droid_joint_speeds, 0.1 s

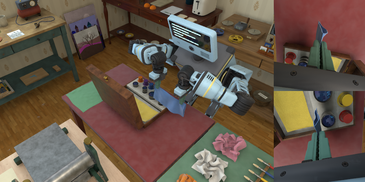R joints 148 23 -81 98 113 -103 -10, 463 -66 196, 1 1 -100, -100 0 -1, 2. L joints 148 32 -81 103 113 -105 -14, 464 126 195, 1 -1 -100, 100 1 1, 2. Torso joints 260. Base. Camera 1249 653 1126, -48 -56 -67, -74 68 -4

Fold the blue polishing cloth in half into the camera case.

[-0.03, 0.35, 0.06, 0.31, 0.03, -0.05, -0.03, 0.98, 0.02, -0.31, 0.02, -0.04, 0.03, 0.07, 0.26, 0.98, -0.001, 0.000, 0.000, 0.00]
